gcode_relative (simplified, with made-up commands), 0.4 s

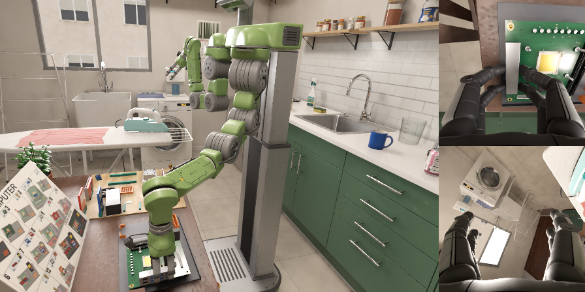R 221 -631 1254, 24 -75 -62, 74 56 -39, 126, tips 18 -74 147, 18 74 147, -18 74 147, -18 -74 147. L 430 511 799, 1 -5 -100, 6 -100 6, 19, tips 18 17 146, 18 -18 146, -18 -17 146, -18 18 146. Base. Camera 461 1096 1381, -28 -90 -34, -96 28 4

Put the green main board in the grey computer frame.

T2 G91 G1 X-0.2 Y0.0 Z0.4 A0.2 B0.1 C0.0 S26.3
T2 M100 (thumb) 0.0 3.7 0.1
T2 M100 (index) 0.0 -4.1 1.2
T2 M100 (middle) 0.0 -4.1 1.2
T2 M100 (ring) 0.0 3.7 0.1
